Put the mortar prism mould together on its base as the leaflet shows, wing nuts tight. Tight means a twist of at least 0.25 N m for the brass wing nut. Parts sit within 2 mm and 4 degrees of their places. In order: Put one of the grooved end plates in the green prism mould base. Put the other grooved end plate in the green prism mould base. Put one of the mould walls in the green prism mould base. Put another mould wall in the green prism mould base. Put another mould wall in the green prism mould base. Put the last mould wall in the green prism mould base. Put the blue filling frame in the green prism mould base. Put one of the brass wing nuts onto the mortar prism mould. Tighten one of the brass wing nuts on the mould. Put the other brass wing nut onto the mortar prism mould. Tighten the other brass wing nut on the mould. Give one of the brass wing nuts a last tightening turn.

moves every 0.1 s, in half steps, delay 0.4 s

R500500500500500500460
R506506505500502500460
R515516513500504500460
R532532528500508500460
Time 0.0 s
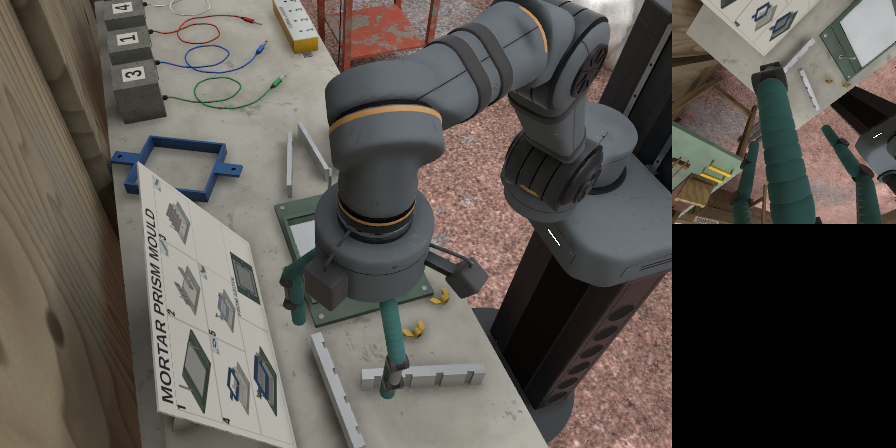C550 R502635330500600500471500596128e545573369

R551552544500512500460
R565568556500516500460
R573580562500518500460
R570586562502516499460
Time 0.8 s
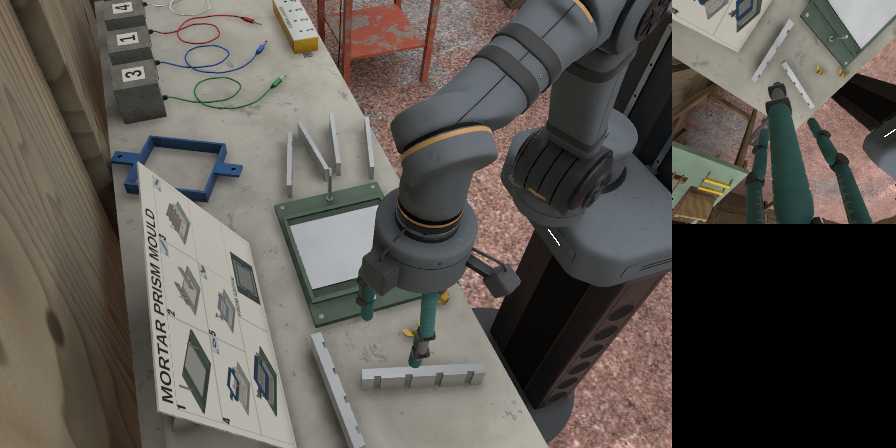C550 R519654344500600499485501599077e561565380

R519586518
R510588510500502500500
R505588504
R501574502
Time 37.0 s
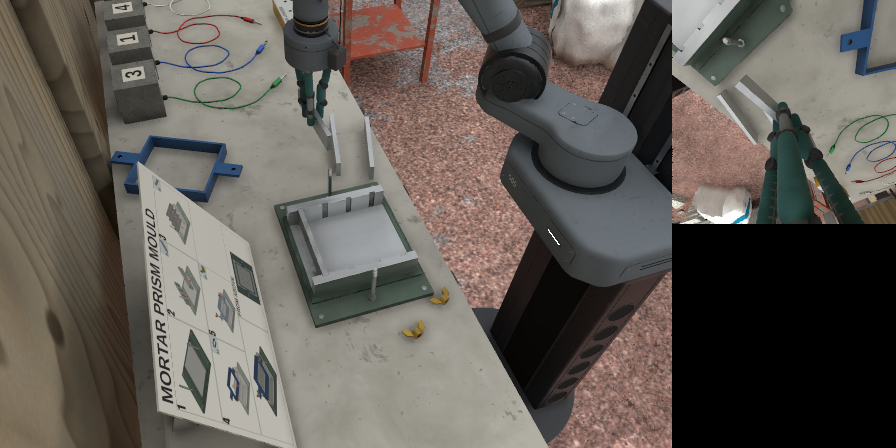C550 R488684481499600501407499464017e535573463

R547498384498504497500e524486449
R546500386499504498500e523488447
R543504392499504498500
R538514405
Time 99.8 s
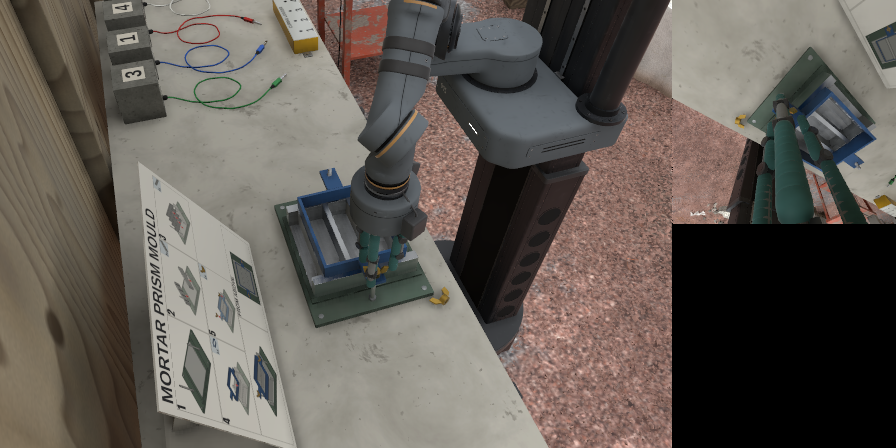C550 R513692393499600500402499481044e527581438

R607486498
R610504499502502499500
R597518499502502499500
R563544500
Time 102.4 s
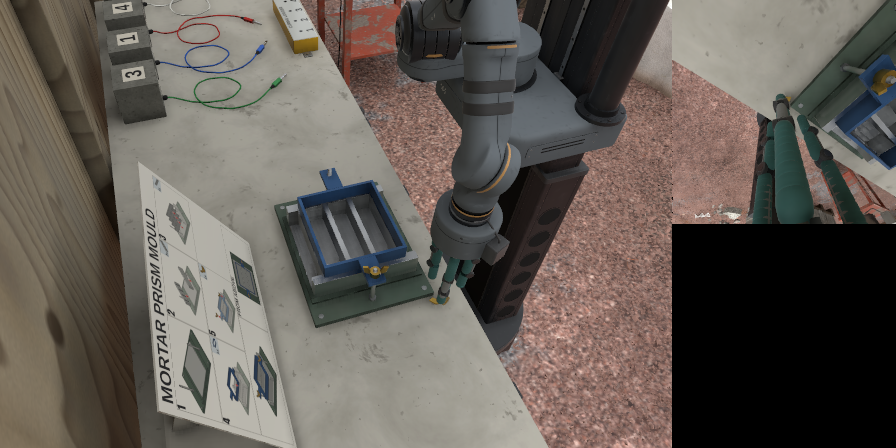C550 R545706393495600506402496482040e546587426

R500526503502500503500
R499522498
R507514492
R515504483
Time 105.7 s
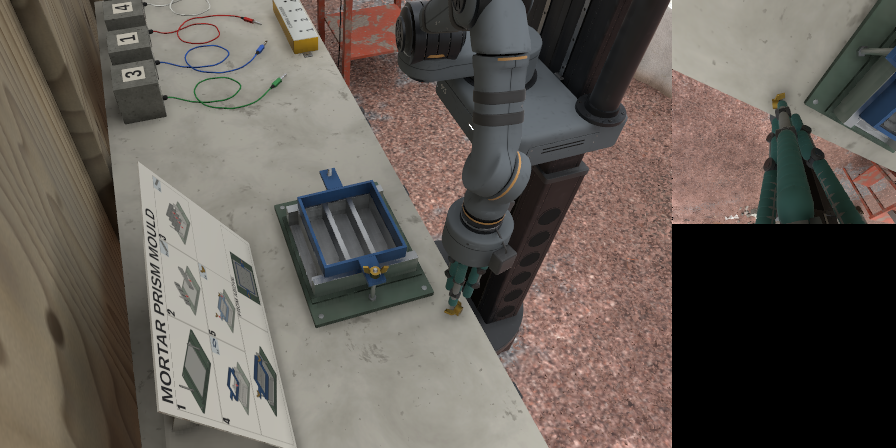C550 R551709392500600500400500498022e547588427

R500512500
hold
hold
R500500500500500500478
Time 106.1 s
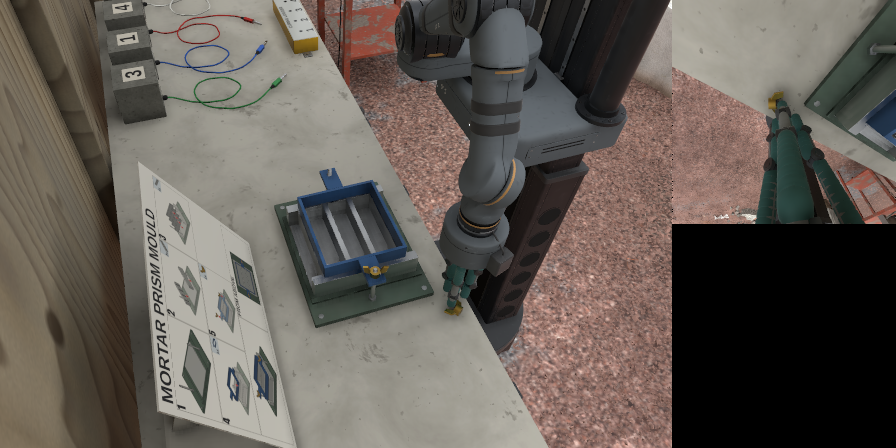C550 R551715394500600500400500493022e547591426

hold
hold
hold
hold
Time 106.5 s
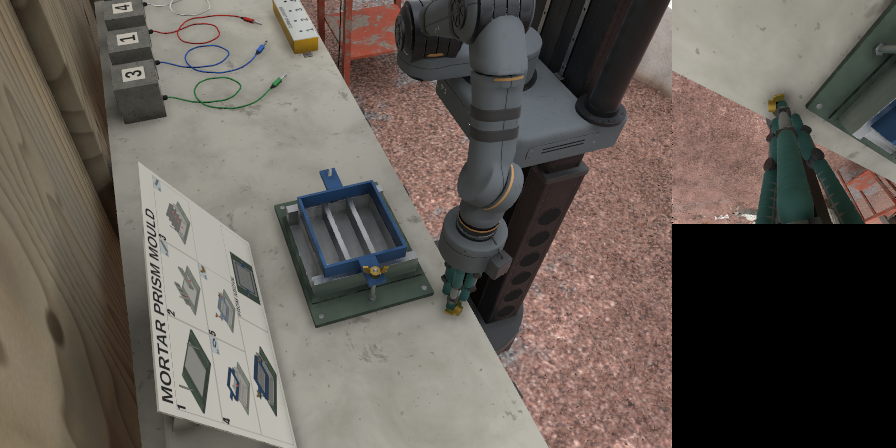C550 R551716394500600500400500493022e547592425

hold
hold
hold
R500488500
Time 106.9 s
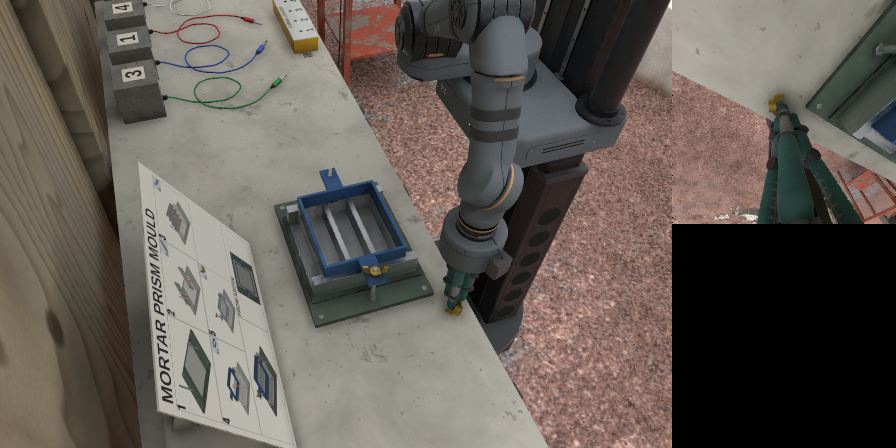C550 R551716394500600500400500493012e547592425

R500474500502498503500
R500470500513490517500
R499472498525482536500
R496482495532478548500
R495490494531478554500
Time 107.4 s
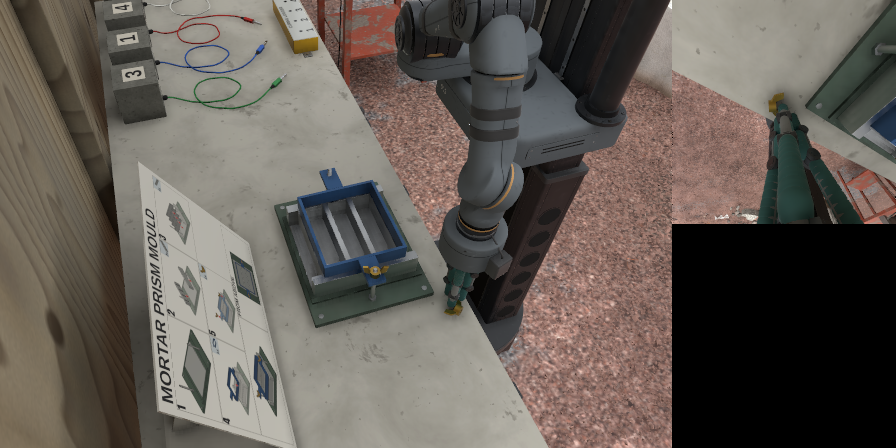C550 R551715394500600500400500493011e547591425

R495494496530476555500
R494496499527474558500
R494500499524474557500
R497502500521474557500
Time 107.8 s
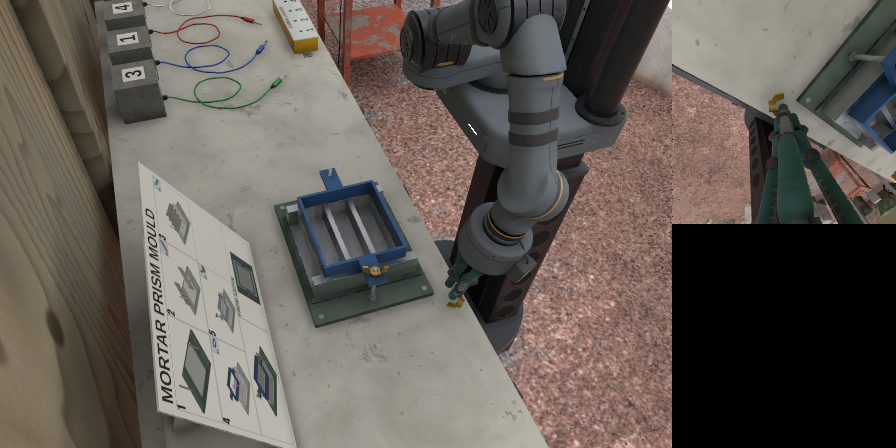C550 R550710394479597515404482481011e557592418

R496504501517478552500
R496508501511480544500
R498514501508488527500
R498518501
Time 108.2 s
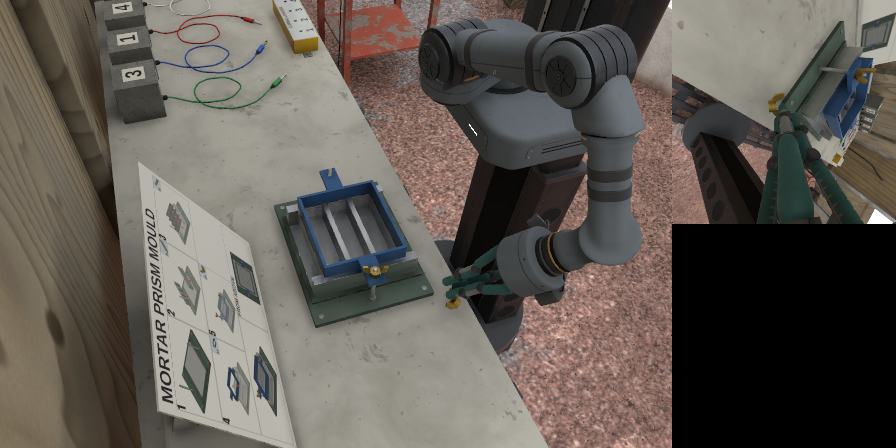C550 R549709393436572526426450455011e585609402

hold
hold
hold
hold
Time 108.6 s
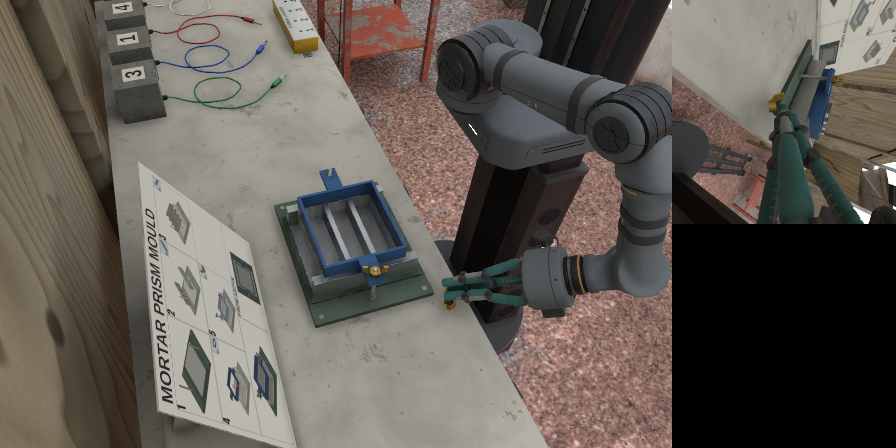C550 R549711394417550523446437443011e596621399

hold
R500502500500500500512
hold
hold
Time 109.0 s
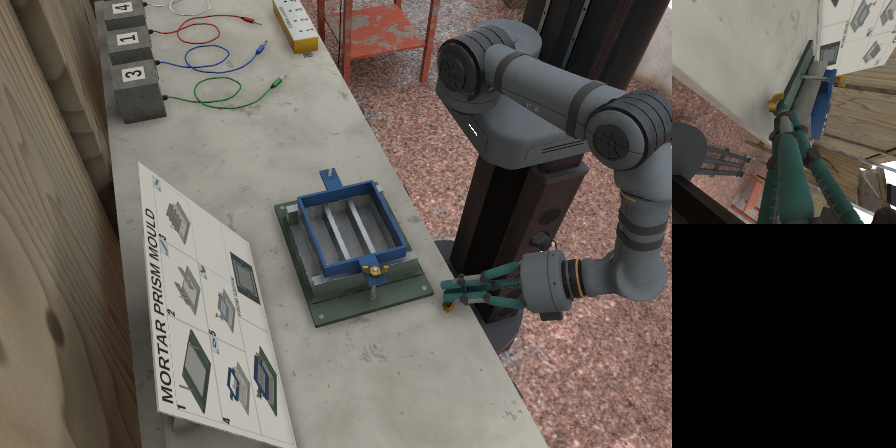C550 R548712394417550523447437443011e596622399

hold
R500498500
R503488500
R506478498499500498500e494484509
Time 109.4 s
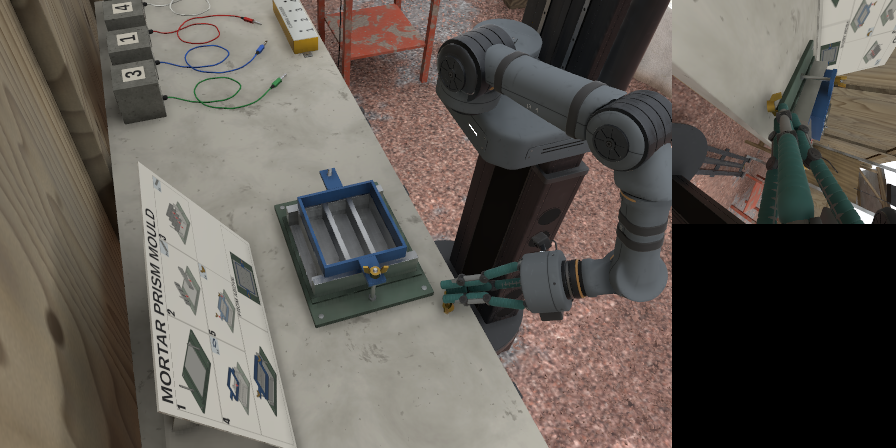C550 R548712394417550523447437443016e596622399

R508472494495508486500
R506474491491518472520
R501482489487526460500
R499488486481530452500
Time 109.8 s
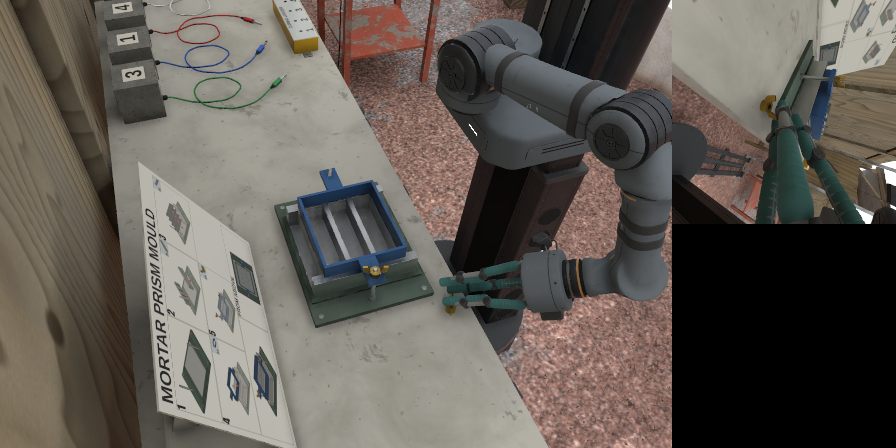C550 R549711394417550523447437443024e596621399

R497492487477532450500
R499494488472534451500
R499496488468534452500
R499498488466534453500
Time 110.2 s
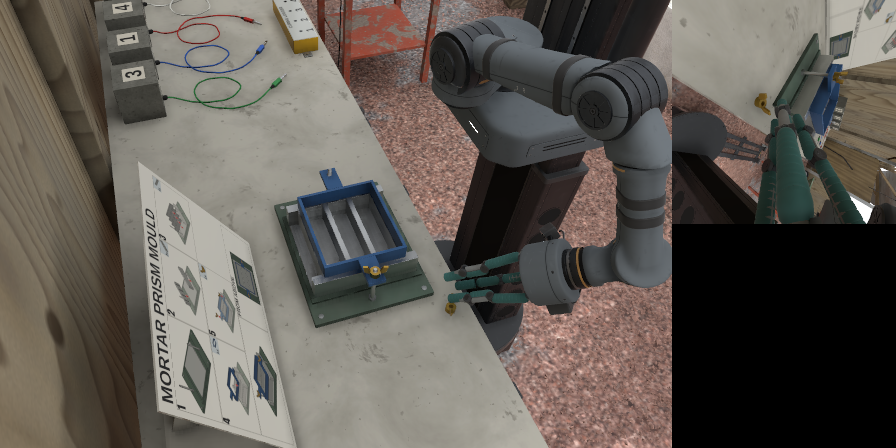C550 R550706392430566528430445454031e585609401

R498498491466532456500
R498498491465530461500
R500498493472524471500
R499500496481516482500
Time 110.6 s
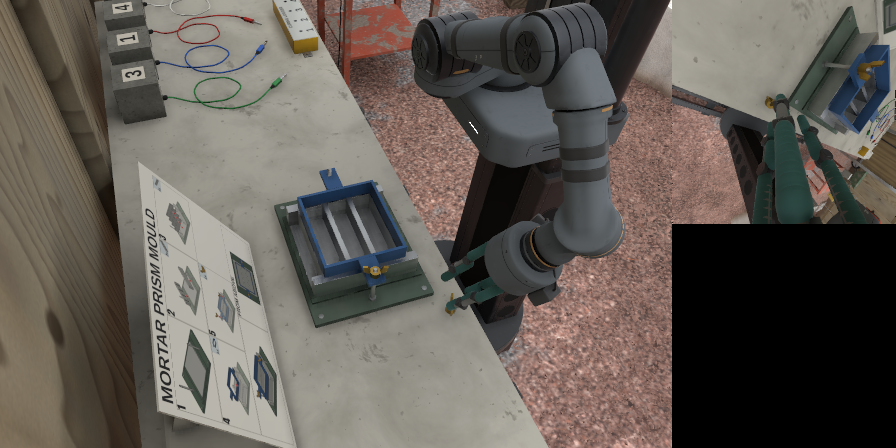C550 R550705389466591524406469484044e563595411

R500502497491508492500
hold
hold
hold
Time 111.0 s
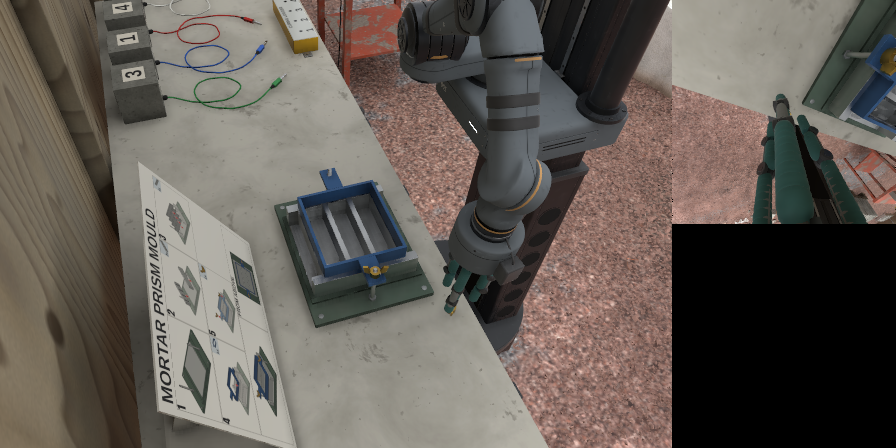C550 R549704387496600504401495509044e548588424

hold
hold
R503500500
hold
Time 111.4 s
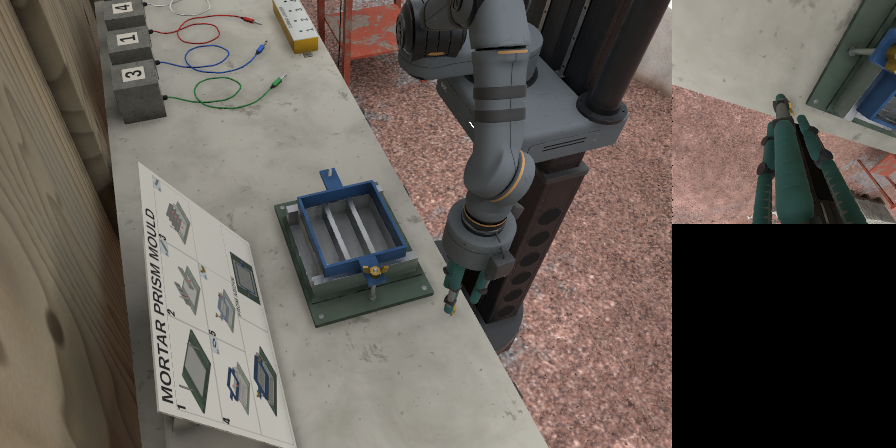C550 R549704386499600500401499513044e546587427

R501502502
hold
R500500500499500498500
R500500500499500498490
R498512504500502500500
R497524510500506500500
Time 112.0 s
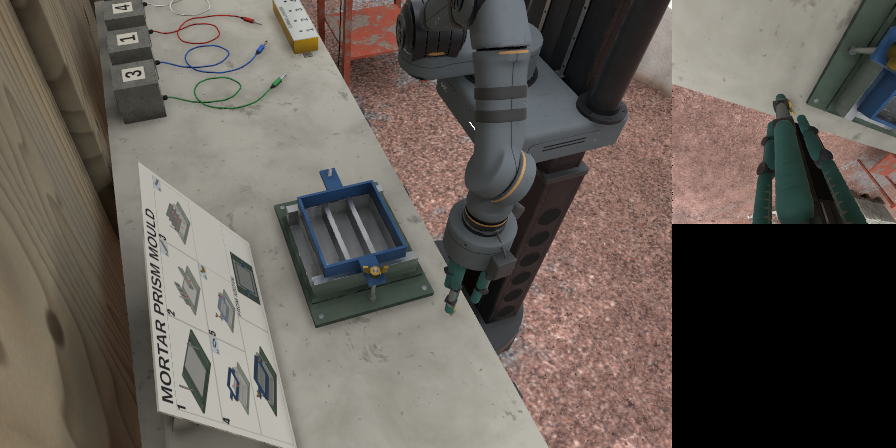C550 R550704387499600500401499513044e546587427

R496536511500508500500
R494542509500506500500
R496540505
R501532502
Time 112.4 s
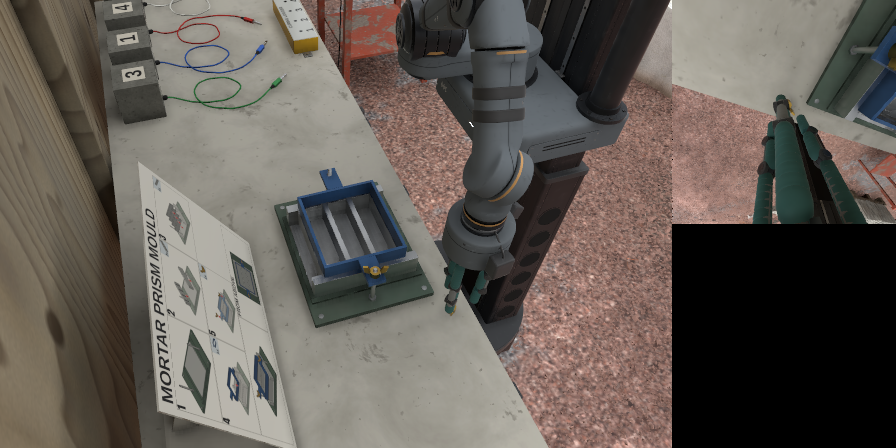C550 R549705387500600500401500513038e546588426

R502516499
R500504500
hold
R500500500500500500466
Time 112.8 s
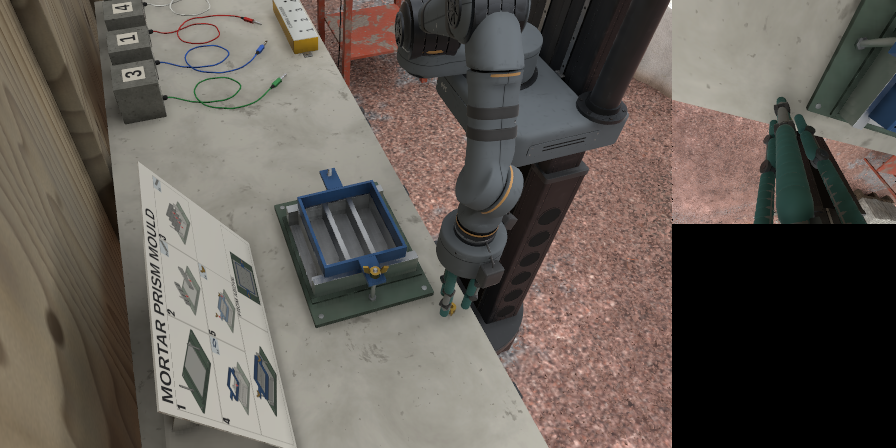C550 R549715389500600500402500518034e546593423

hold
hold
hold
hold
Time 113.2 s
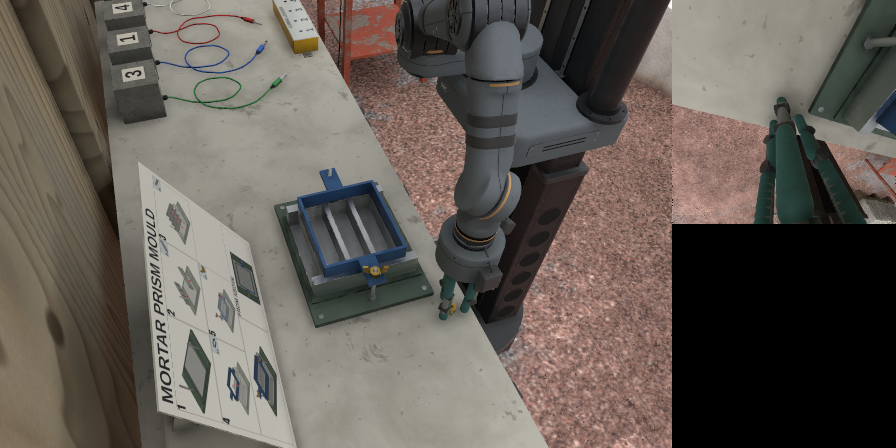C550 R549716389500600500402500517034e546594423

hold
hold
hold
R500486500
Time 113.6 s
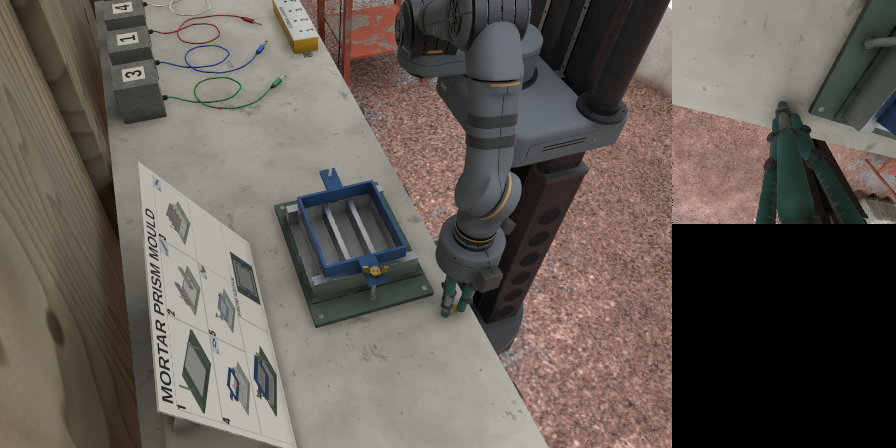C550 R549716389500600500402500518020e546594423

R500468500
R498440501
R500414503
R500394503
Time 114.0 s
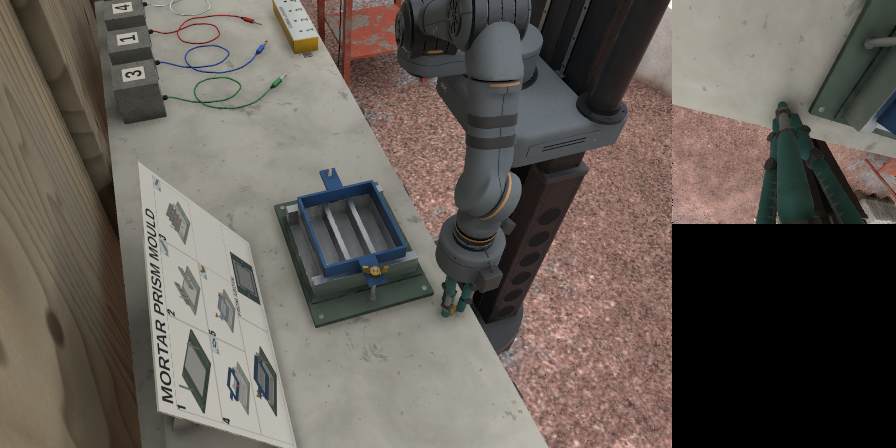C550 R549716389500600500402500517019e546594423

R493388508500502500500
R472406532502506499500e478454570
R448430560503510500500
R432464582502512499500
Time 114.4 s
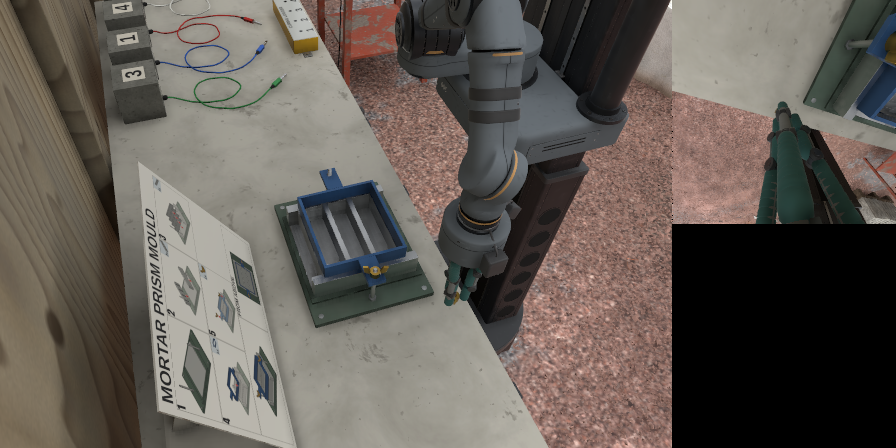C550 R549704389500600499402500517019e545586429

R424488591502514499500
R421500594503516500500
R422500592501514502500
R422500592501514502500
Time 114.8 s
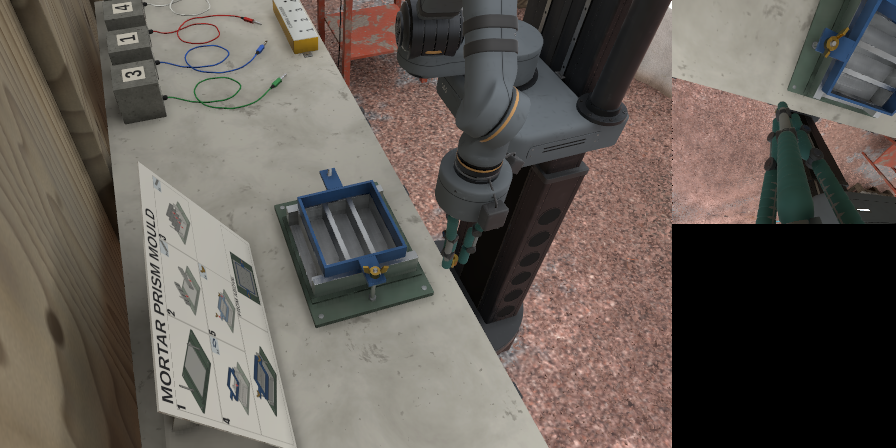C550 R541682398500600499403500522019e539573449

R422500592501514502500
R422500592503514500500
R422502592503514500500
R423500590501516502500
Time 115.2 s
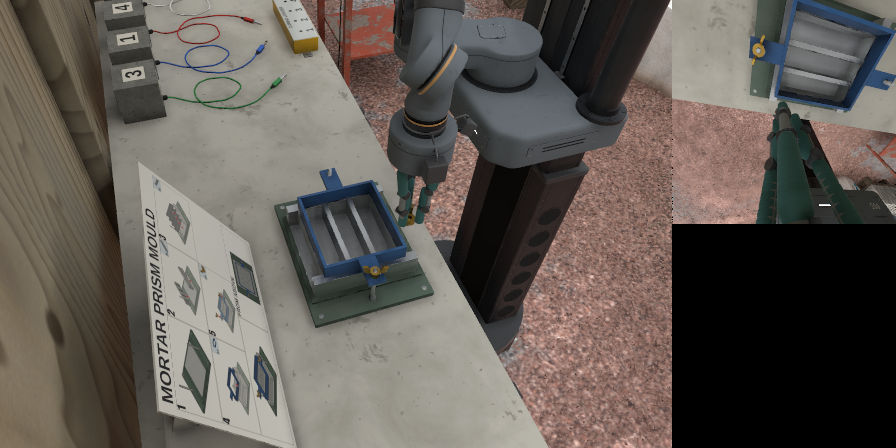C550 R526682416501600499405501531019e534570461

R424502588501514502500
R434510578501512502500
R447520563501510502500
R468528534
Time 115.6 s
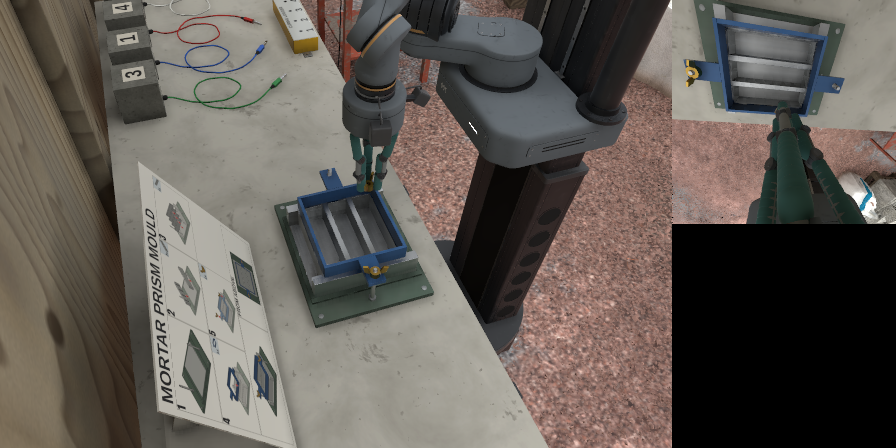C550 R510682436501600499409501541019e528568475

R490530510
R500518500
R500506497
hold
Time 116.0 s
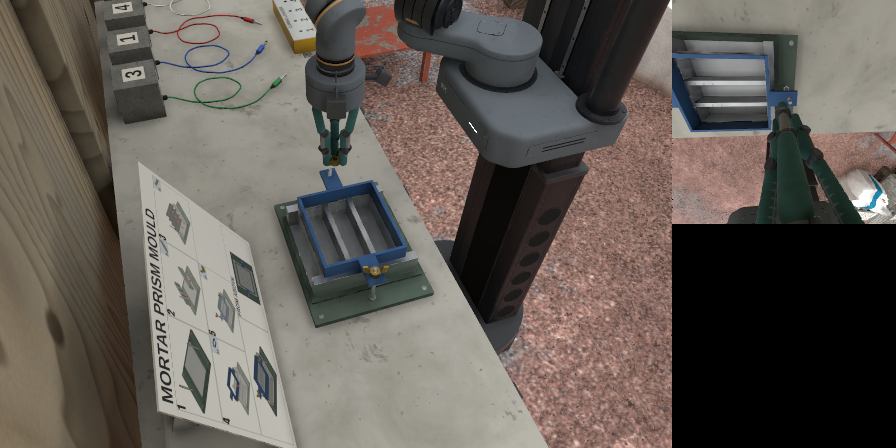C550 R495684453501600499413501550019e523568485

hold
hold
hold
R502498499
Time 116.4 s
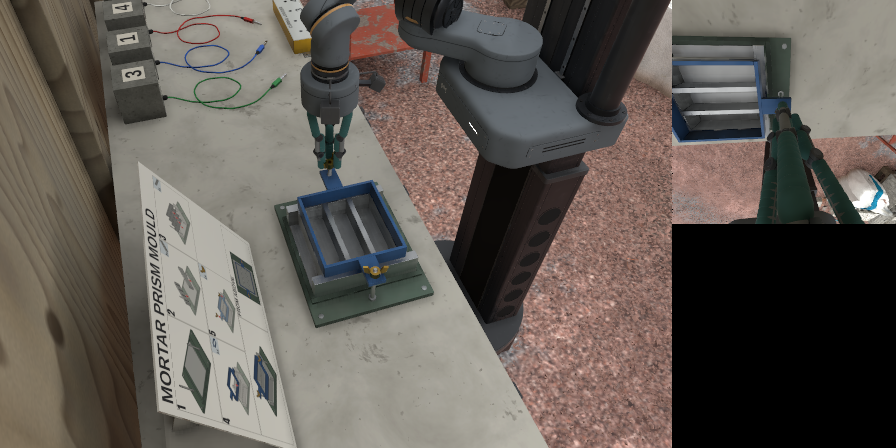C550 R494688455500600500413500550019e521570483

hold
hold
R499500498
hold
R500500500
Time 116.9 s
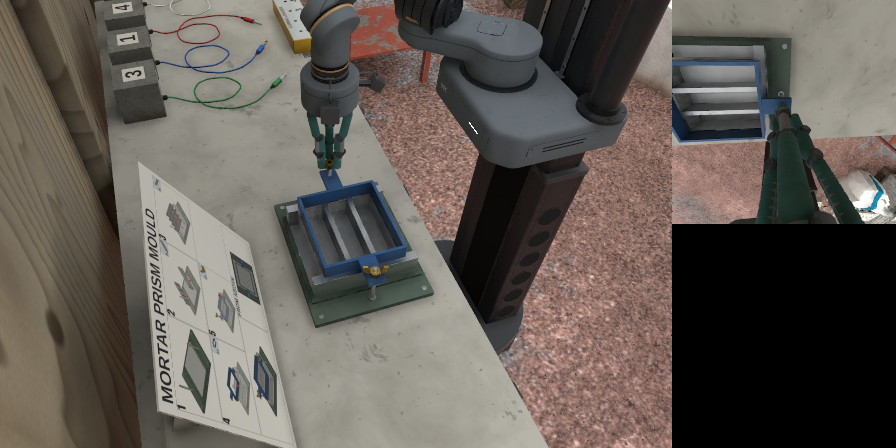C550 R494688455500600500413500550019e521570483

hold
R498502501
R497506500502500499500
R497506500
R500506500
R500508500
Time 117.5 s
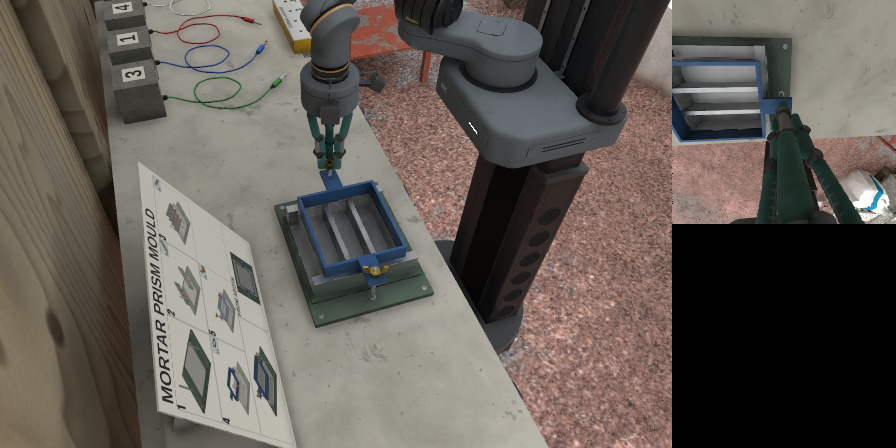C550 R494688454500600500413500550019e521570483

R501508502
R500504500
hold
hold
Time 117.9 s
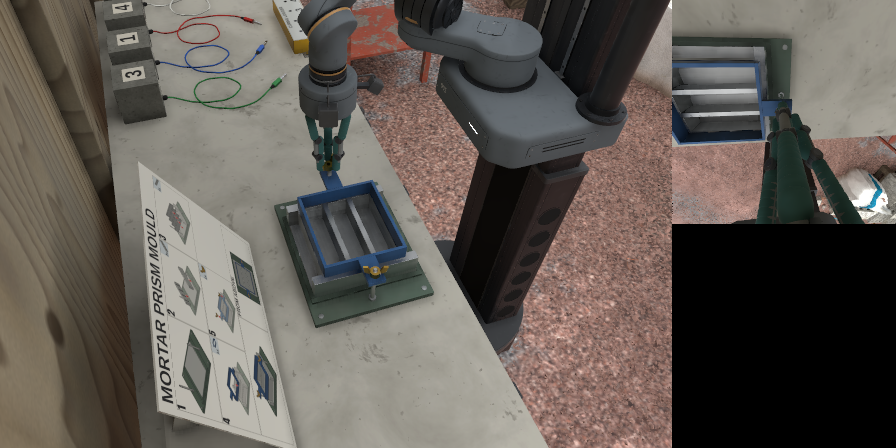C550 R494689454501600500413500550019e520570482

R500502500
hold
R501502502
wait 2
R503502500
R502502499
R500502497
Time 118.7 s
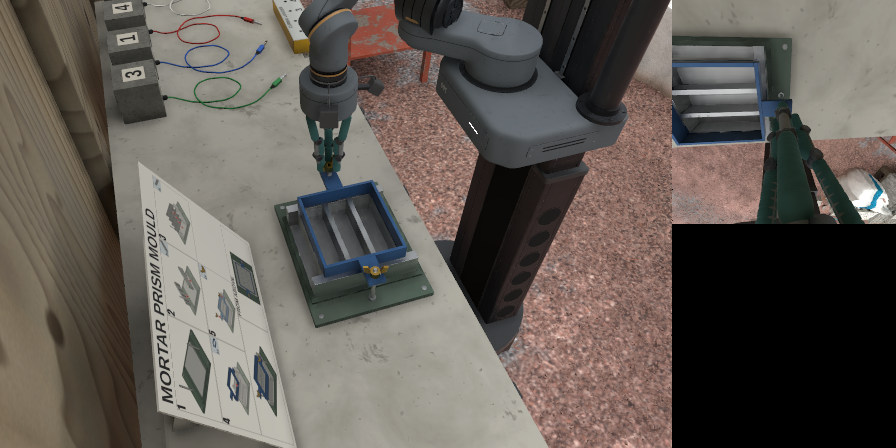C550 R494690454500600500413500550019e520571482

R498500497
R496500498
hold
R494500499
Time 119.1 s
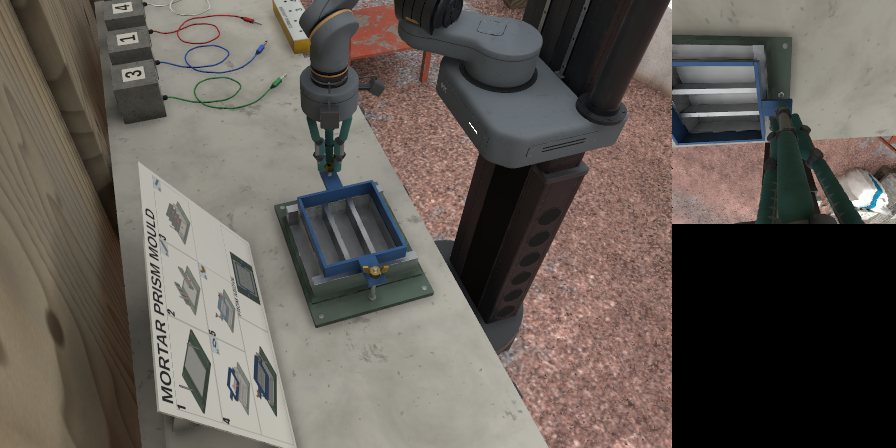C550 R494690455501600501413500550019e520571482

R496500501
R497500502
R500502503
R503502500
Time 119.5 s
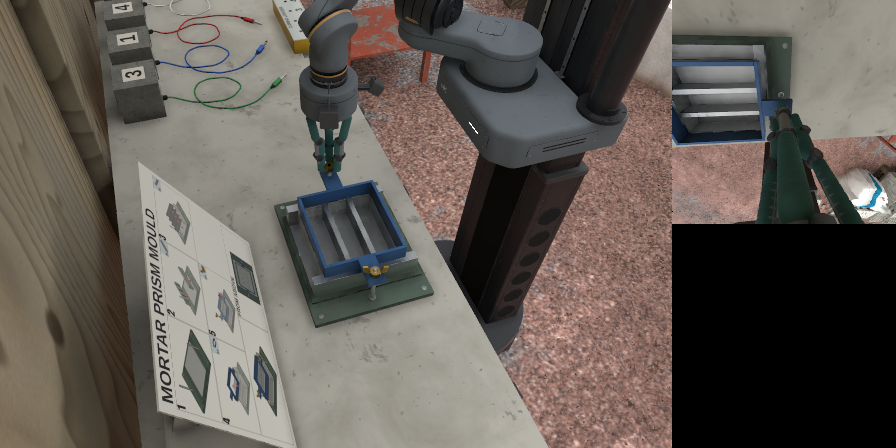C550 R494690454501600501413501550019e519571481

hold
R500502497
hold
R499504498
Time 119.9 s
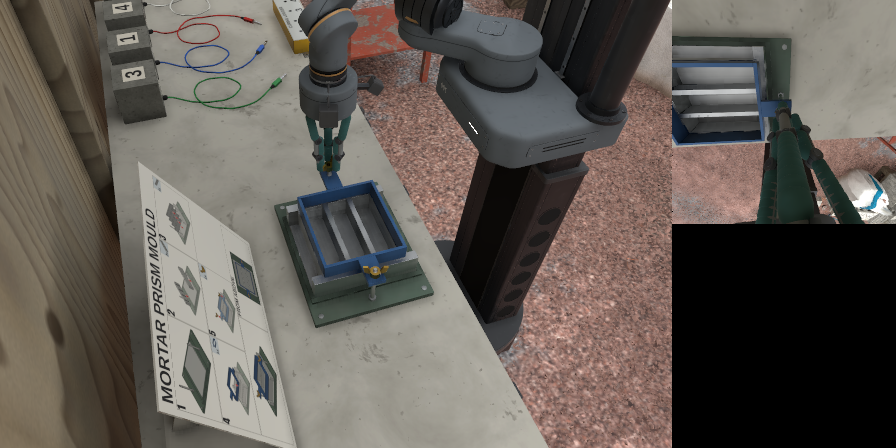C550 R494690455500600500413500550019e520570482

hold
hold
hold
R499502498
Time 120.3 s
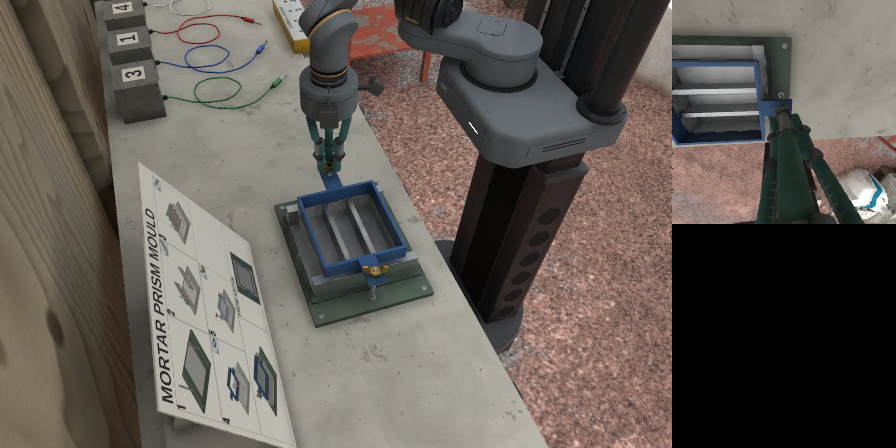C550 R494690455501600501413500550019e519571481

R498502501
R500502503
R501500502
R503500500
R503500498
R501500494
hold
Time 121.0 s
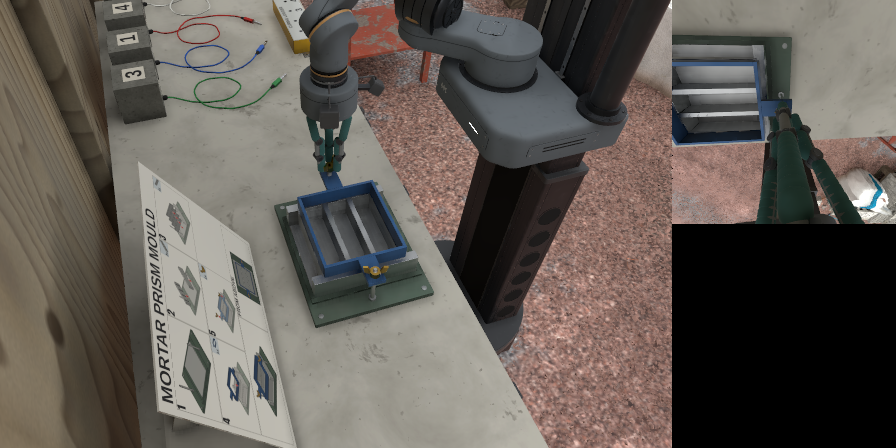C550 R494690455501600500413500550019e519571482

R498500494
hold
R495500494
R494500495
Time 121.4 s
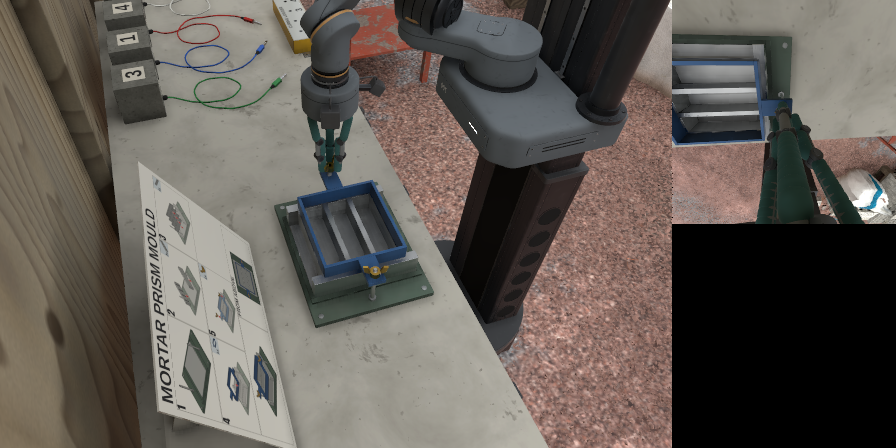C550 R494690455500600501413500550019e520571481

R492500496
R493500498
R492500499
R493498500
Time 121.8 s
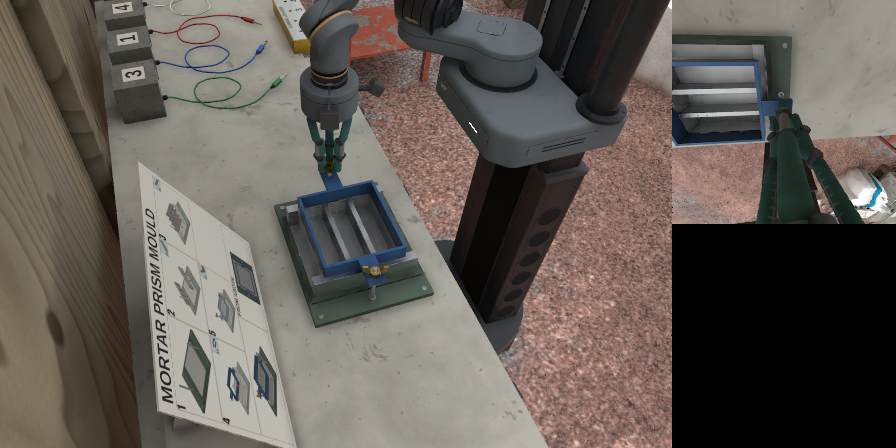C550 R494690455501600501414500550019e519571481

R494498502
R497500502
hold
R500500503
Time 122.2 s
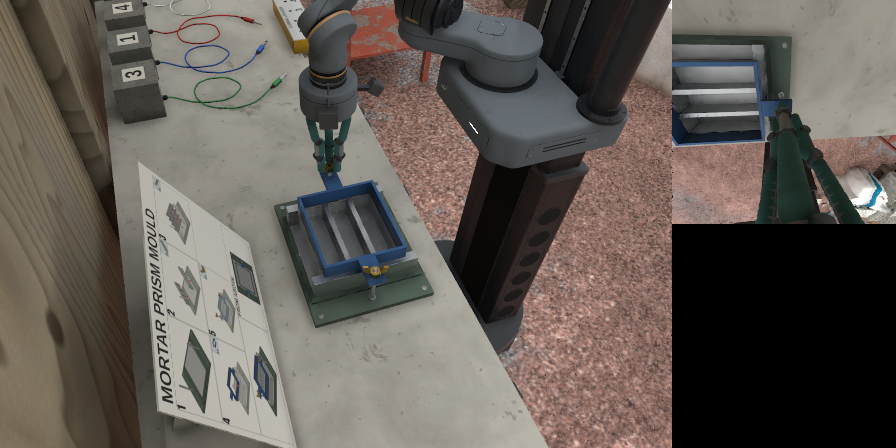C550 R494690455501600501414501550019e519571481

hold
R500500500
R499500498
R498500497
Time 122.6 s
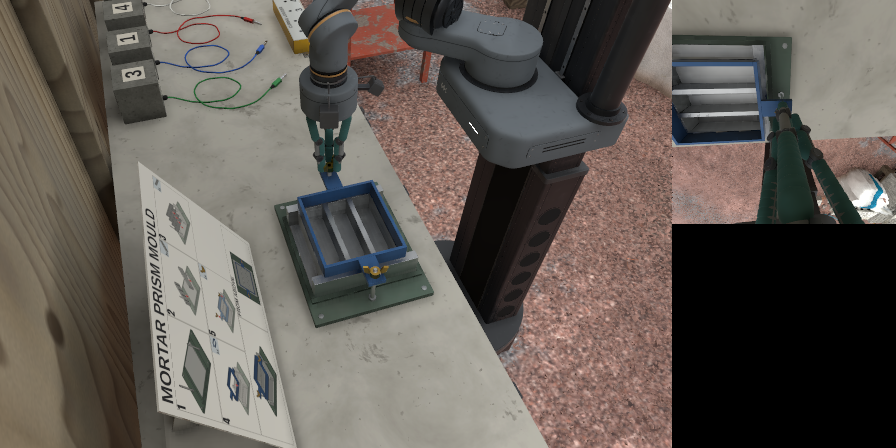C550 R494690455501600500414501550019e519571482

hold
hold
R499504498
R499510498
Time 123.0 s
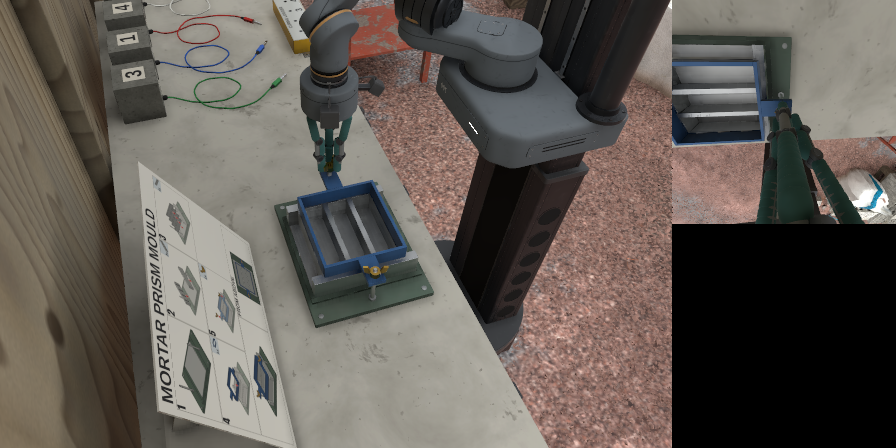C550 R494690455501600500413500550019e519571481

R500512500
R500510500500508500500
R500506500500548500500
R498502501500588503500e504504505
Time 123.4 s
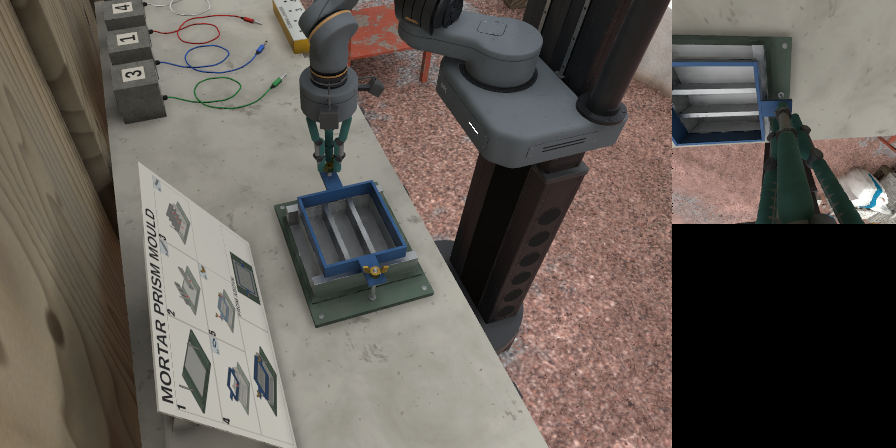C550 R494691455501600501413500550019e519571481

R499500498500608503500
R499500498500604503500
R497500500501564502500
R497500500501522502500
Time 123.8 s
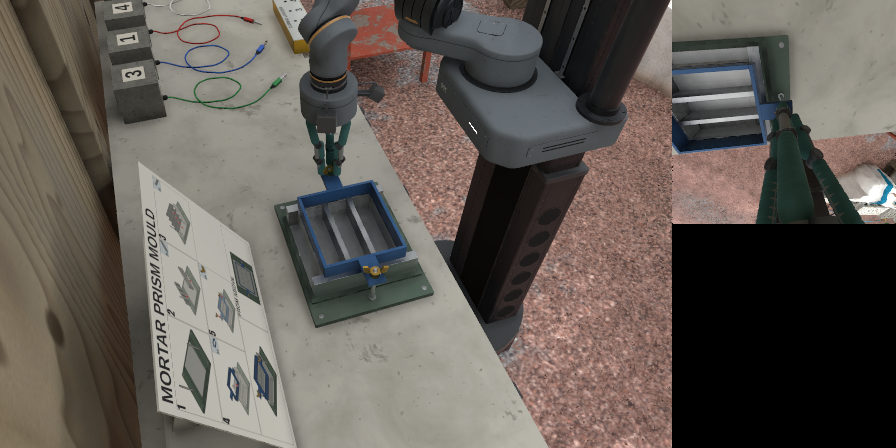C550 R494693455501600500422501562019e518572480

R497500500500504503500
hold
hold
R497500500500498500525
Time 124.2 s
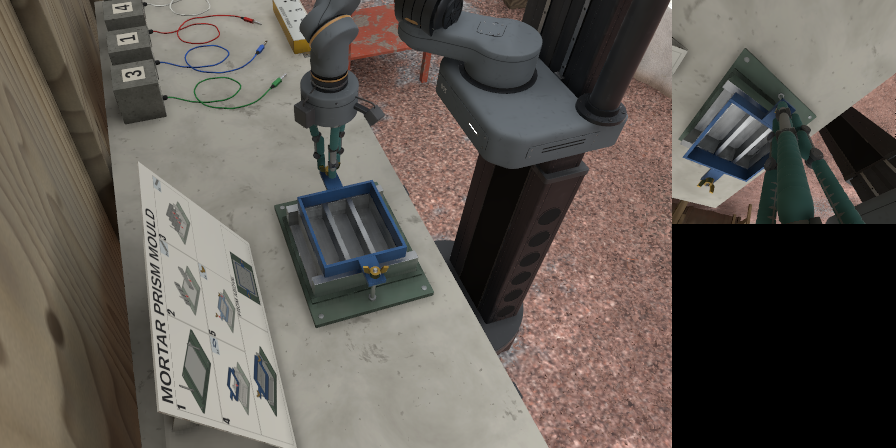C550 R494693455501600500478500598019e518572480

hold
hold
R500502500501500502500
hold
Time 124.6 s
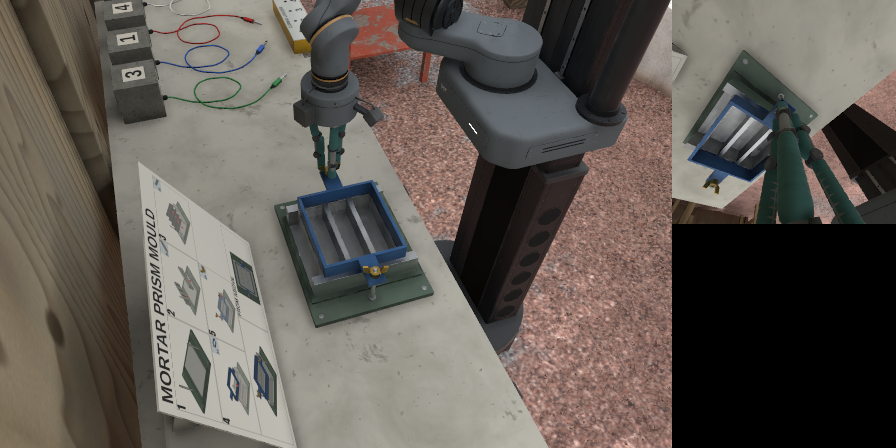C550 R494693455501600500480500598019e519572481

hold
R499498498
R491492492
R488486481
